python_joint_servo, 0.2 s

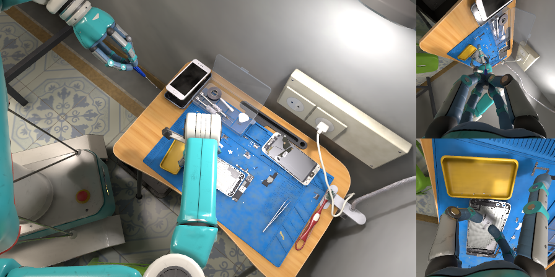R joints 104 45 -81 92 88 -80 66, 555 -113 25, -1 0 -100, 100 6 -1, 17, tips 0 -16 111, 93 0 111, 0 15 111, -95 0 110. L joints 80 47 -24 144 -116 98 141, 452 89 230, 50 -51 -70, 67 74 -5, 4, tips 0 8 123, 9 0 123, 0 -9 123, -10 0 124. Torso joints 43. Base. Camera 474 -329 785, 15 33 -93, 95 -30 5
right.servo_j([1.808, 0.790, -1.406, 1.608, 1.529, -1.400, 1.156])
right.gripper.move(0.017)
right.move_thumb(0.000, -0.016, 0.111)
right.move_index(0.093, 0.000, 0.111)
right.move_middle(0.000, 0.015, 0.111)
right.move_ring(-0.095, 0.000, 0.110)
left.servo_j([1.393, 0.824, -0.418, 2.510, -2.019, 1.718, 2.465])
left.gripper.move(0.004)
left.move_thumb(0.000, 0.008, 0.123)
left.move_index(0.009, 0.000, 0.123)
left.move_middle(0.000, -0.009, 0.123)
left.move_ring(-0.010, 0.000, 0.124)
torso.move(0.043)
base.move(0.000, 0.000, 0.000)

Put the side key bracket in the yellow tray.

right.servo_j([1.796, 0.786, -1.410, 1.600, 1.518, -1.391, 1.157])
right.move_index(0.096, 0.000, 0.108)
right.move_ring(-0.096, 0.000, 0.108)
left.gripper.move(0.000)
left.move_thumb(0.000, 0.000, 0.118)
left.move_index(-0.004, 0.003, 0.116)
left.move_middle(0.001, 0.003, 0.116)
left.move_ring(0.004, 0.003, 0.116)
